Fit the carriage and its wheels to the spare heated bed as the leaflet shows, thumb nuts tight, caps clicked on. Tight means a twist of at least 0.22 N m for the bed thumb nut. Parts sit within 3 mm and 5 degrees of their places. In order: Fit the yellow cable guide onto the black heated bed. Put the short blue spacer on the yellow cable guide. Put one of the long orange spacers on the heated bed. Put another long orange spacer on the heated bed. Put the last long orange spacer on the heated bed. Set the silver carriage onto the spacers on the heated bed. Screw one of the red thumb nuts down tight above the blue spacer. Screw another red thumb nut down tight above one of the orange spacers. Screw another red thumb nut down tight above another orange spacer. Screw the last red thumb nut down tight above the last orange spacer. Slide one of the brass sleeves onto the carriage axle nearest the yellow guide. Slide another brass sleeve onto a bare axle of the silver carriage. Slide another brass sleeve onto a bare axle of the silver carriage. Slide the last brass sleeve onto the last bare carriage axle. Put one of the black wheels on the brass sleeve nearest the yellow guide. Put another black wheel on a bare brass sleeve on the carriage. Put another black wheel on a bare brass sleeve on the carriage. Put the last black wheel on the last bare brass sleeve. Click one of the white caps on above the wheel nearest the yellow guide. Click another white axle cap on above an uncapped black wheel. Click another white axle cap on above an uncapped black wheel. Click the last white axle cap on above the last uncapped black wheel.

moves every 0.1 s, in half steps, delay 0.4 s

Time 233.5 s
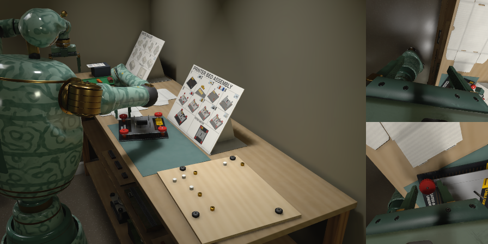C525 R427682640500600500598500518049e462629577 L357631664500600501594499534110e288579644

R500498497500386500500
R502498499499386498500e503480503
R500500500500386500500
R499500498500384500500
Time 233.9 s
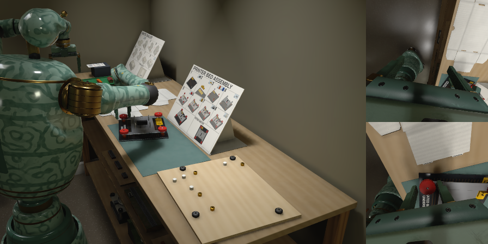C525 R427682640500600501580500559049e463626577 L357631664500600501594499533110e288579644

R502498499502384499500
R499498498500386500500
R499498498500386500500
R500498500500386500500
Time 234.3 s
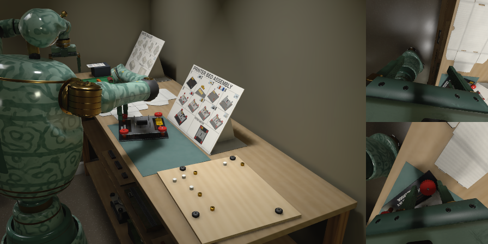C525 R427682640500600500507500600049e463622578 L357631664500600501594499533110e288579644

R502498499500384500500
R499498498500384500500
R499500498501386502500
R500498500501386502500
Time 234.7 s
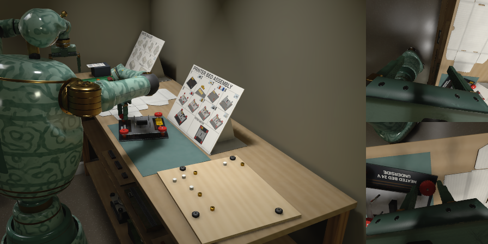C525 R427682640500600500429500571049e463617578 L357631664500600501594499533110e288579644

R502498499502384499500
R499498498502384499500
R499500498500386500500
R500498500500386500500
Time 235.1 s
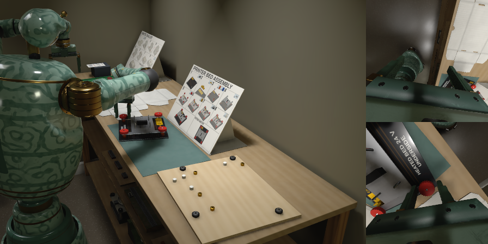C525 R427682640500600500400500492049e463613579 L357631664500600501594499533110e288579644

R500498500500386500500
R499498498500386500500
R500500497500386500500e498496501
R499500498500386500500
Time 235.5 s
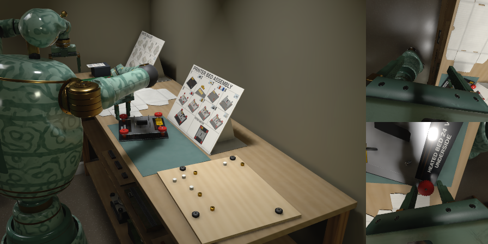C525 R427682640500600500442500419049e462609579 L357631664500600501594499533110e288579644

R500498500500384500500
R500498500500384500500
R500498500500386500500
R500498497500412500460
